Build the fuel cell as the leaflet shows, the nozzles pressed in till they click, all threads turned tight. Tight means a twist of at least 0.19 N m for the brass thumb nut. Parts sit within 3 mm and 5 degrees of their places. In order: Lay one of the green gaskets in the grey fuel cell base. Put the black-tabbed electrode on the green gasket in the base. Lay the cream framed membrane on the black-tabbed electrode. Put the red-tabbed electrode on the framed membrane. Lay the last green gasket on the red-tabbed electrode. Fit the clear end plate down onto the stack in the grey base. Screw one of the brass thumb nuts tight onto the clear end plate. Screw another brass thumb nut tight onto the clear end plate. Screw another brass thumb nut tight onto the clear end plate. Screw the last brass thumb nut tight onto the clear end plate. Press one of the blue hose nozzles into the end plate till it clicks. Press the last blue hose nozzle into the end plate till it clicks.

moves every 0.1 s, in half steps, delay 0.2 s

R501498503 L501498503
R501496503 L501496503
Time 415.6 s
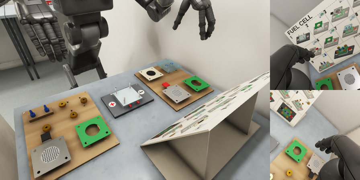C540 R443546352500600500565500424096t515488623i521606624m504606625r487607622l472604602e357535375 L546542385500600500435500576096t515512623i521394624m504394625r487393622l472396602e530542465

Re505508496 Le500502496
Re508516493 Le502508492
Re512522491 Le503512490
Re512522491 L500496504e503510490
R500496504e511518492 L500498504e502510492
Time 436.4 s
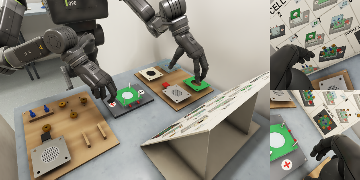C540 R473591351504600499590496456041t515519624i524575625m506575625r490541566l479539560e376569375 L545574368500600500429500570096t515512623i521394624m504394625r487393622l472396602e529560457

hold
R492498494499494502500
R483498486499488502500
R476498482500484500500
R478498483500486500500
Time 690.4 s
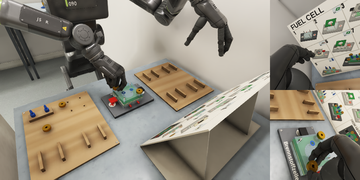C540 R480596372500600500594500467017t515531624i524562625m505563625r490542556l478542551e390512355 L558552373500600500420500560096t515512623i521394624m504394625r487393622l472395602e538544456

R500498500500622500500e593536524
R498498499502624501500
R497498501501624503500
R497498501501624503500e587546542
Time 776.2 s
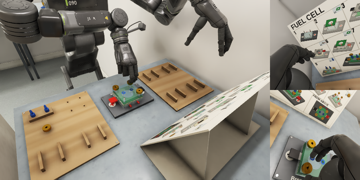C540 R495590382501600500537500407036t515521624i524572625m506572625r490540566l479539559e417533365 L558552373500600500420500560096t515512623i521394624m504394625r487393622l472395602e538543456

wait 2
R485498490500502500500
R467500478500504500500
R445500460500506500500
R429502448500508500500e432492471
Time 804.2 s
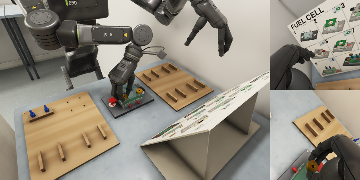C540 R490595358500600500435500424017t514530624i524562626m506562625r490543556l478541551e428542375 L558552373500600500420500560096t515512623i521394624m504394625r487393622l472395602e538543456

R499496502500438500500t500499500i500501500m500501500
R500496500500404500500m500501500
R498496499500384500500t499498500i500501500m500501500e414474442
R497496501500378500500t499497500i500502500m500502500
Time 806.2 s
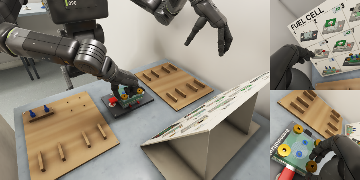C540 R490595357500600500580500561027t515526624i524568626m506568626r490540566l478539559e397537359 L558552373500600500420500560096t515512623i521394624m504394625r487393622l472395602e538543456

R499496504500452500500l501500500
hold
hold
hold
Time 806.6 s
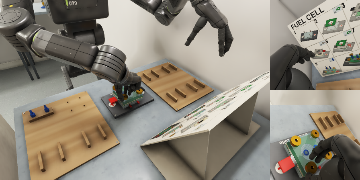C540 R491595358500600501541499591028t515525624i524568626m506568626r490540566l479539560e414539365 L559552373500600500420500560096t515512623i521394624m504394625r487393622l472395602e538543456

hold
Ri500498500m500499500
Rt500505500i500493500m500494500
R498498499498504499500
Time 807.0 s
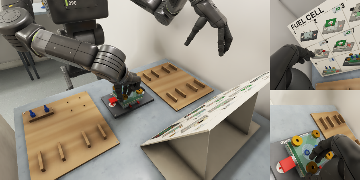C540 R490595358500600500541500591028t515526624i524568626m506568626r490540566l479539560e415539365 L558552373500600500420500560096t515512623i521394624m504394625r487393622l472395602e538543456

R497498501498510499500t499500500i500493500m500494500
R497498501500524500500i500498499m500494499
R497498501500558500500t500502500i499496499m500499500e435508478
R497498498500592500500t501510498i499495498m500498498r500500499l500500499
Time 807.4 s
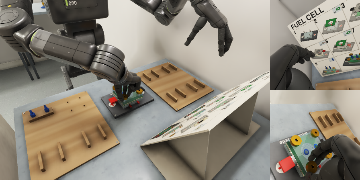C540 R491595358500600500545500589021t515526625i524562627m506562626r490540566l479539560e413539365 L558552373500600500420500560096t515512623i521394624m504394625r487393622l472395602e538543456

R496498499501604498500t502517496i498492498m499495498r500500497l500500497
R494498501501600498500t503520494i498489497m499491496
R496498502500590500500r500500497l501500497
R498498503500584500500t504517495i498488496r500500497
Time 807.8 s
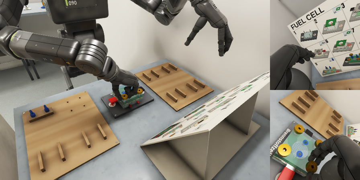C540 R491595358500600500587500548018t514529624i524562626m506562626r490540564l479539558e398540360 L558552373500600500420500560096t515512623i521394624m504394625r487393622l472395602e538543456

R498498503500582500500r500500497l501501498
R498498503501584498500t505517495r500500497l500500498
R498498503500588500500
R498498503500592500500r500501497l500500498
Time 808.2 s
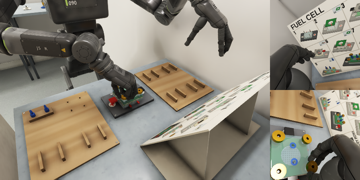C540 R490595358499600500600501492017t513529624i525561626m506562625r491540560l479540555e389538358 L558552373500600500420500560096t515512623i521394624m504394625r487393622l472395602e538543456

R499498502500602500500
R499498502500612500500
R499498502499620502500t506517495r499501499l500501499
R499498502499622502500e600526538
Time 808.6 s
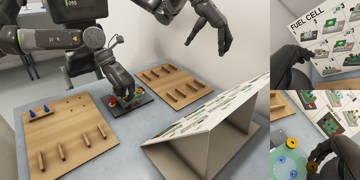C540 R490595358500600501574500433017t513529624i525561626m506562625r491541557l479540553e392543360 L558552373500600500420500560096t515512623i521394624m504394625r487393622l472395602e538543456

R499498502499624502500
R499498502499622502500r500501499l500501499
R499500504501622503500e607492553
R499500504501620503500e605454542
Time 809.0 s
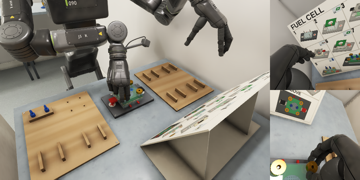C540 R490595357501600500500500400017t515529624i525560626m506561625r490542557l478541552e409549367 L558552373500600500420500560096t515512623i521394624m504394625r487393622l472395602e538543456

R499498504501588503500e576448527
R498498503499544502500
R498498503
hold
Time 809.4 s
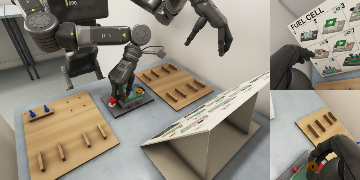C540 R490595357500600500435500424017t515529624i525560626m506562625r490542556l478542551e428543375 L559552373500600500420500560096t515512623i521394624m504394625r487393622l472395602e538543456

hold
R499498504502490501500t503511497i498493498m500494498e497488493
R499496504502474501500t500503500i500498500m500499500
R499496502500438500500t500499500i500501500m500501500
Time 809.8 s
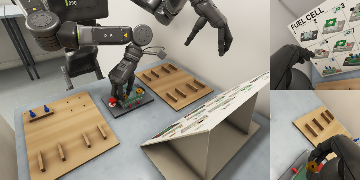C540 R490595358500600499435500424017t515529624i525561626m506562625r490542556l478542551e428543376 L558552373500600500420500560096t515512623i521394624m504394625r487393622l472395602e538543456

R499498502501404498500t499498500e431482449
R499498502501384498500i500501499m500501499
R496498502500380500500t500497499i500502499m500502499
R496496502498378499500t500497500i499506500m500504500r500499502l500499501e404470452
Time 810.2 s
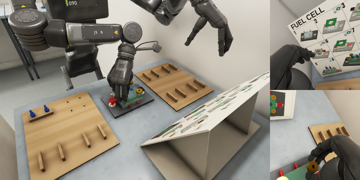C540 R491595358500600500477500403021t515527625i525563626m506564626r490542556l478542551e421540369 L559552373500600500420500560096t515512623i521394624m504394625r487393622l472395602e538543456

R496496502498378499500t500499500i499505500m500504500r500497503l500499503
R497496501500380500500r500499506l500499503
R497498501501384498500m501501500r500499504l501499506e425472479
R498496499501396498500r500500503
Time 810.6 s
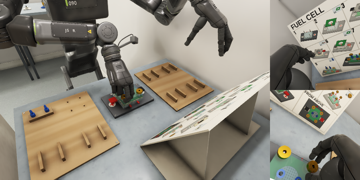C540 R490595358499600500558500418028t515525624i524568626m506568625r490540559l478541553e402534360 L558552373500600500420500560096t515512623i521394624m504394625r487393622l472395602e538543456

R499496497501414498500m500499500r500500502l501499504
R499498497501422498500r500500502
R499498497501428498500r500500502
R499496497499430497500r500500502l500500501
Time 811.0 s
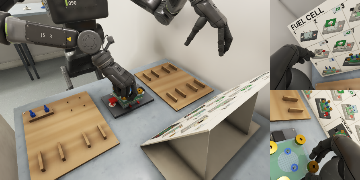C540 R490595358499600500596501474028t515525624i524568626m506568625r490540563l479539559e391529356 L558552373500600500420500560096t515512623i521394624m504394625r487393622l472395602e538543456

R500496500498432499500r500500502
R499498502498428499500
R501498503500418500500e537560520
R499498504500410500500e559566527
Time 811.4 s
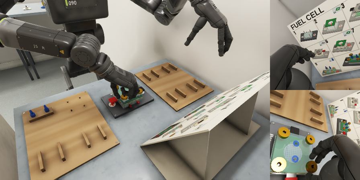C540 R490595357500600500596501527028t515525624i524568626m506568625r490540566l479539560e393530357 L558552373500600500420500560096t515512623i521394624m504394625r487393622l472395602e538543456

R498500503500400500500
R499498502498388499500
R499496504501412498500
R499496504500456500500
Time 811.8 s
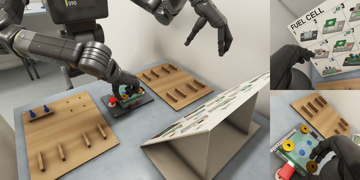C540 R490595357500600500566500575028t515526624i524568626m506568625r490540566l479539560e402539361 L558552373500600500420500560096t515512623i521394624m504394625r487393622l472395602e538543456

hold
hold
hold
hold
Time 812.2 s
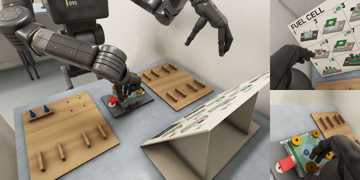C540 R491595358500600500541500591028t515525624i524568626m506568625r490540566l479539560e415538365 L559552373500600500420500560096t515512623i521394624m504394625r487393622l472395602e538543456

R497498501500502500500t500501500i500498500m500499500
R497498501500506500500t500505500i500494500m500495500
R497498501500512500500i500494500
R497498501500522500500t499500500i500494500m500495500
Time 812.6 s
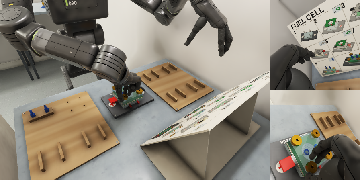C540 R491595358500600500541500591027t515526624i524567626m506567625r490540566l479539560e415538365 L559552373500600500420500560096t515512623i521394624m504394625r487393622l472395602e538543456

R499498502500558500500t500499500i500494500m500495500e435508478
R497498501498592499500i500499500m500495500
R494498501500602500500t501508499i499497499m500498499l500500499
R496498499501594498500t501514496i498494497m500496497r500500497l500500497e424488480
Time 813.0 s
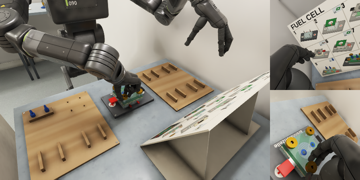C540 R491595358499600500565501576020t515526625i525561626m506561626r490540566l479539560e408539363 L559552373500600500420500560096t515512623i521394624m504394625r487393622l472395602e538543456

R497498501501590498500t502519494i498490496m500492495
R497498501500584500500t502516495r500500497l501500497e461486490
R499496502500580500500r500500497l501501498
R499496502500580500500r500500497l501501498
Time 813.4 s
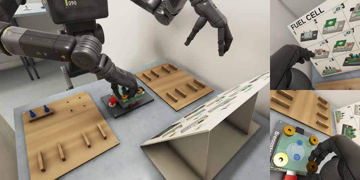C540 R490595358499600500598501521017t514530624i524561625m506562625r490540563l479539557e392537358 L558551373500600500420500560096t515512623i521394624m504394625r487393622l472395602e538543456

R499496502500584500500r500500497l500500498
R499496502501588498500r500500497l500500498
R499496502499596497500t503514496i498491497l500500498
R499496502500606500500t503515496r500501498l500501498
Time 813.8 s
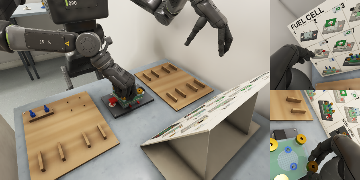C540 R490595358499600500594501466017t514530624i524561625m506562625r490540560l479540554e389537358 L558552373500600500420500560096t515512623i521394624m504394625r487393622l472395602e538543456

R499496502499616502500l500501498
R499498502499622502500i498490497e595528535
R499498502499622502500r499501499l500501499
R499498502502622501500
